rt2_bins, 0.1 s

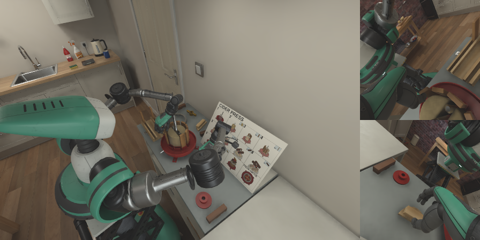R 465 -253 74, 0 0 -100, -98 19 0, 44, tips 15 18 124, 24 76 125, 6 76 125, -10 40 66, -21 38 59. L 423 45 175, 0 -1 -100, 87 -50 1, 17, tips 15 -31 124, 24 -63 125, 7 -63 125, -10 -42 57, -22 -41 52. Base. Camera 59 -579 831, 48 60 -64, 72 -69 -11

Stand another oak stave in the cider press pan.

0 128 128 128 128 128 128 139 128 128 128 128 128 128 128 128 128 128 128 128 128 128 128 125 132 129 129 128 153 193 128 128 128 128 128 128 127 128 128 128 129 131 127 127 129 128 128 128
